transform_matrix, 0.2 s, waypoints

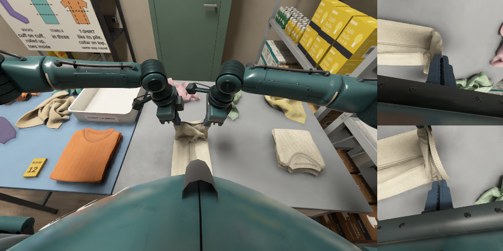R 458 -43 935, 15 17 -97, 99 0 15, 2. L 458 63 934, 15 -21 -97, 99 1 15, 4. Base. Head 3 51. Camera 105 4 1350, 63 3 -78, 5 -100 0
right matrix: -0.021 0.989 0.146 0.458 0.985 -0.004 0.173 -0.043 0.172 0.148 -0.974 0.935; gripper: 0.002
left matrix: 0.021 0.989 0.147 0.458 0.979 0.010 -0.205 0.063 -0.204 0.148 -0.968 0.934; gripper: 0.004
base: 0.000 0.000 0.000
head: 0.052 0.892

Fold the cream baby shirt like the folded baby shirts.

right matrix: -0.025 0.981 0.190 0.443 0.984 -0.009 0.176 -0.044 0.174 0.192 -0.966 0.940
left matrix: 0.020 0.981 0.192 0.443 0.979 0.020 -0.202 0.064 -0.202 0.192 -0.960 0.939; gripper: 0.000
